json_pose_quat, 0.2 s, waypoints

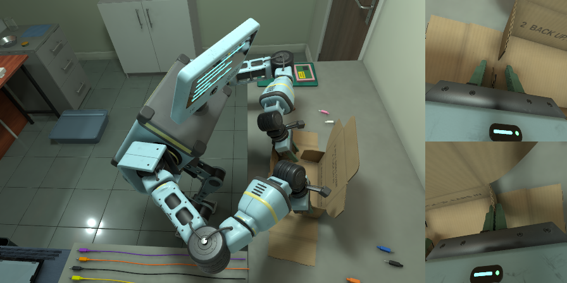R 601 -173 60, 42 4 -91, 9 -100 0, 2. L 525 65 34, 54 5 -84, 10 -100 0, 42. Base. Camera 503 -645 927, -28 59 -76, 94 33 -9
{"right": {"position": [0.601, -0.173, 0.060], "rotation": [0.010, -0.975, -0.044, -0.218], "gripper": 0.002}, "left": {"position": [0.525, 0.065, 0.034], "rotation": [0.013, -0.958, -0.047, -0.283], "gripper": 0.042}, "base": [0.000, 0.000, 0.000]}

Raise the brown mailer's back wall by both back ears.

{"right": {"position": [0.594, -0.171, 0.051], "rotation": [0.014, -0.964, -0.048, -0.263], "gripper": 0.000}, "left": {"position": [0.545, 0.068, 0.021], "rotation": [0.016, -0.956, -0.050, -0.288]}}
